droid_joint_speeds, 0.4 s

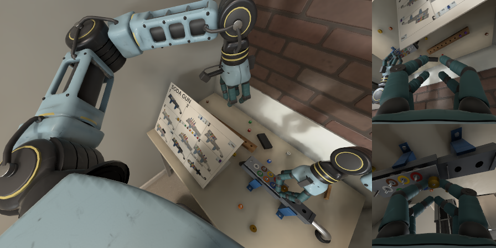R joints 69 62 -85 109 96 -83 171, 379 -217 972, -27 20 -94, -59 -81 0, 17, tips 19 -17 131, 19 16 131, -19 8 128, -19 -8 128. L joints 106 37 -85 103 -79 86 107, 475 68 1210, 17 -21 -96, 77 64 0, 19, tips 19 18 131, 19 -18 131, -19 -17 131, -19 17 131. Torso joints 805. Base. Camera 118 36 1497, 52 31 -80, 50 -86 0

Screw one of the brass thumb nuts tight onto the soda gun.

[0.11, -0.16, 0.00, -0.06, -0.02, -0.36, -0.73, 0.74, 0.000, -0.024, 0.002, 0.001, 0.031, 0.005, 0.000, 0.021, 0.003, 0.000, -0.021, 0.003, 0.00, 0.00, 0.00, 0.00, 0.00, 0.00, 0.00, 0.83, 0.000, 0.000, 0.000, 0.000, 0.000, 0.000, 0.000, 0.000, 0.000, 0.000, 0.000, 0.000, 0.000, 0.000, 0.000, 0.000]
